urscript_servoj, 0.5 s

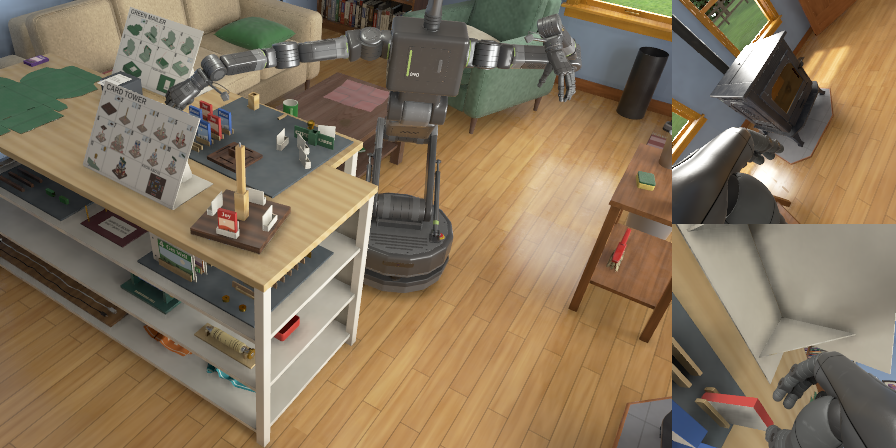R joints 69 74 -46 33 46 -49 -18, 379 -899 124, -30 -50 -81, 86 -51 0, 24, tips 15 27 125, 24 67 125, 7 67 125, -10 40 66, -21 39 59. L joints 112 101 -59 135 88 -108 58, 276 428 294, 0 0 -100, -86 -50 0, 96, tips 15 12 123, 21 -106 124, 4 -106 125, -13 -107 122, -28 -104 102. Torso joints 235. Base. Camera 2345 -250 1183, -80 -2 -60, -7 100 7
servoj([1.2000, 1.2856, -0.7990, 0.5725, 0.8083, -0.8603, -0.3106]) # right
rq_move(190) # right
set_thumb([0.015, 0.027, 0.125]) # right
set_index([0.024, 0.067, 0.125]) # right
set_middle([0.007, 0.067, 0.125]) # right
set_ring([-0.010, 0.040, 0.066]) # right
set_little([-0.021, 0.039, 0.059]) # right
servoj([1.9488, 1.7611, -1.0281, 2.3538, 1.5309, -1.8817, 1.0037]) # left
rq_move(0) # left
set_thumb([0.015, 0.012, 0.123]) # left
set_index([0.021, -0.106, 0.124]) # left
set_middle([0.004, -0.106, 0.125]) # left
set_ring([-0.013, -0.107, 0.122]) # left
set_little([-0.028, -0.104, 0.102]) # left
set_torso([0.235])
set_base([0.000, 0.000, 0.0000])

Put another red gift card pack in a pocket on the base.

servoj([1.1410, 1.2707, -0.7973, 0.5521, 0.8236, -0.8117, -0.2830]) # right
rq_move(191) # right
set_base([0.000, 0.000, -0.0001])
